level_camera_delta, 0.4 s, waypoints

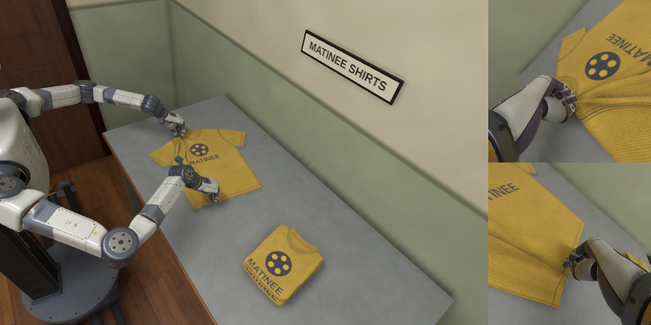R -68 989 771, 1 100 0, 90 -1 45, 0, tips 14 59 117, 22 52 124, 3 55 125, -12 52 122, -28 53 109. L -254 989 1150, 1 100 -1, -89 0 -45, 0, tips 18 -45 121, 25 -59 126, 3 -57 125, -12 -52 122, -28 -54 109. Base. Camera 1026, 6 71 70, 100 -8 0

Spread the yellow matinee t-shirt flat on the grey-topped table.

R503472501500500500500t502499501i499493498m501494498r500499500l501500500 L503471502t503472483i494522490m501510495r500500500l500500500 B500500500
